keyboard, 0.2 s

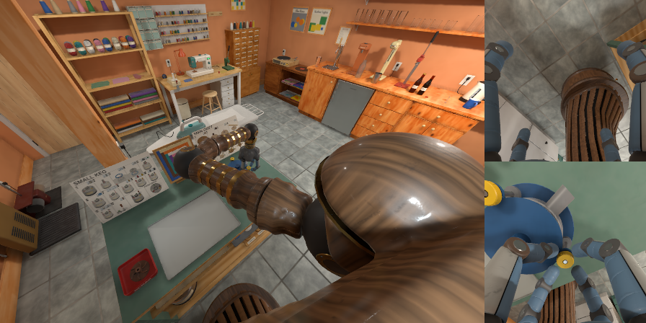R 43 783 708, 0 100 0, 81 0 -59, 36, tips 0 -28 178, 27 0 178, 0 28 178, -28 0 178. L -464 925 -399, 0 100 0, -76 0 65, 195, tips 0 110 179, 110 0 179, 0 -110 179, -110 0 179. Base. Head -36 46. Camera 1791, 0 72 70, 100 0 0

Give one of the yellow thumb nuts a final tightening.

R> ring -1 0 1
